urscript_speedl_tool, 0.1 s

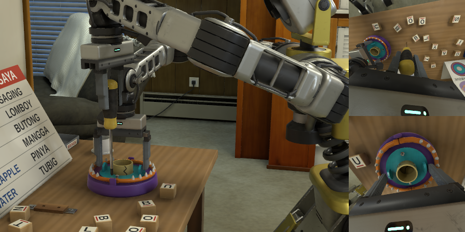R -124 464 1342, 0 100 0, -98 0 19, 108. L -128 262 1139, 3 100 -2, -56 0 -83, 31. Base. Camera 522, 0 25 97, 100 -1 0

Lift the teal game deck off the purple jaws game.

speedl(in_tool([-0.003, -0.001, 0.011, 0.00, 0.00, 0.00]), a=5) # right
rq_move(5) # right
speedl(in_tool([0.000, 0.000, 0.000, 0.00, 0.00, 0.00]), a=5) # left
rq_move(205) # left
set_base([0.000, 0.000, 0.00])
